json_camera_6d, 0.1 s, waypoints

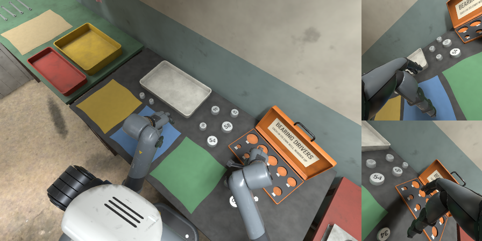R 278 176 846, 0 48 88, 54 -74 40, 96, tips 17 -13 122, 29 106 123, 6 107 125, -13 40 70. L -77 44 893, 0 48 88, -54 74 -40, 96, tips 17 13 122, 29 -106 123, 6 -107 125, -18 -107 121. Base. Camera 977, 0 -48 -88
{"right": {"position": [0.278, 0.176, 0.846], "rotation": [-0.841, -0.475, 0.260, 0.542, -0.737, 0.405], "gripper": 0.096, "thumb": [0.017, -0.013, 0.122], "index": [0.029, 0.106, 0.123], "middle": [0.006, 0.107, 0.125], "ring": [-0.013, 0.040, 0.070]}, "left": {"position": [-0.077, 0.044, 0.893], "rotation": [0.840, 0.476, -0.259, -0.542, 0.736, -0.405], "gripper": 0.096, "thumb": [0.017, 0.013, 0.122], "index": [0.029, -0.106, 0.123], "middle": [0.006, -0.107, 0.125], "ring": [-0.018, -0.107, 0.121]}, "base": [0.000, 0.000, 0.000]}

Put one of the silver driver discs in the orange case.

{"right": {"position": [0.277, 0.177, 0.847], "rotation": [-0.841, -0.475, 0.259, 0.542, -0.737, 0.405], "gripper": 0.096, "thumb": [0.017, -0.011, 0.123], "index": [0.029, 0.106, 0.124], "middle": [0.006, 0.107, 0.125], "ring": [-0.013, 0.040, 0.067]}, "left": {"position": [-0.077, 0.044, 0.893], "rotation": [0.840, 0.476, -0.259, -0.542, 0.736, -0.405], "gripper": 0.096, "thumb": [0.017, 0.013, 0.122], "index": [0.029, -0.106, 0.123], "middle": [0.006, -0.107, 0.125], "ring": [-0.018, -0.107, 0.121]}, "base": [0.000, 0.000, -0.001]}
